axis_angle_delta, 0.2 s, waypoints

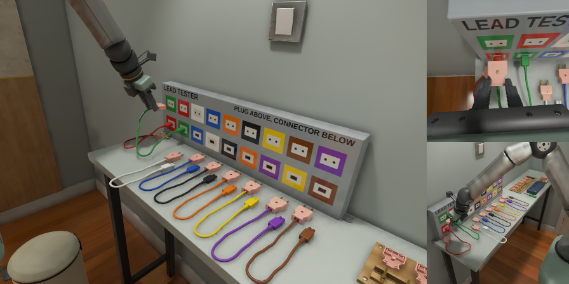R 620 204 146, 48 3 -88, 6 -100 0, 25. Camera 155 -543 403, 66 63 -41, 70 -71 4

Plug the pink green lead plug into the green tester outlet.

position: 1.1 0.2 0.3; rotation: 0.00 0.00 1.00 0.5; gripper: 0.0
